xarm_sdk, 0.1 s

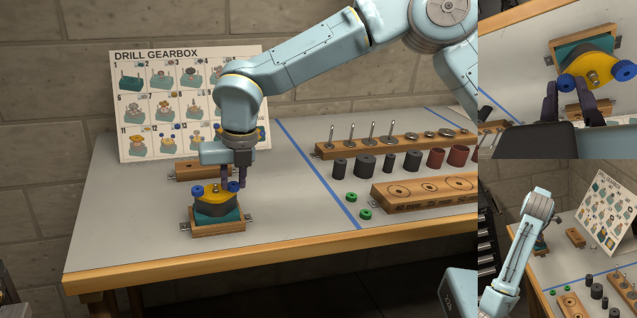R 608 -118 99, 0 0 -100, 94 34 0, 24. Base. Camera 505 486 506, 15 -85 -50, -98 -18 1
arm.set_servo_cartesian([608.0, -117.7, 99.1, -179.9, -0.2, 109.7])
arm.set_gripper_position(279)
base.move(0.0, 0.0, 0.0)

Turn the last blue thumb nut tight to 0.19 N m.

arm.set_servo_cartesian([608.1, -112.0, 99.1, -179.9, -0.1, 83.4])
arm.set_gripper_position(5)
